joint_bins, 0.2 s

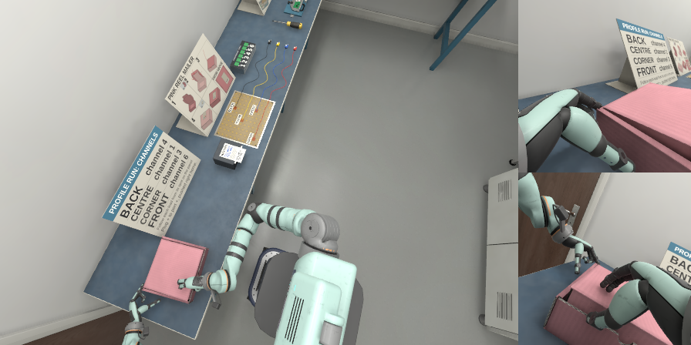R joints 52 16 -65 108 22 -91 116, 448 112 90, 29 40 -87, 94 6 34, 44, tips 11 14 105, 18 69 105, 4 72 105. L joints 73 51 -99 55 2 47 111, 603 187 54, -18 -75 -64, -94 33 -13, 58, tips 13 11 103, 14 -82 106, 5 -37 63. Torso joints 282. Base. Camera 209 -79 1175, 12 -32 -94, -94 -33 0

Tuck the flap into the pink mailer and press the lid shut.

126 127 128 125 130 129 127 149 129 126 128 128 128 128 128 128 128 132 132 127 135 128 125 132 186 128 128 128 127 125 127 128 128 128 128 128 128 128
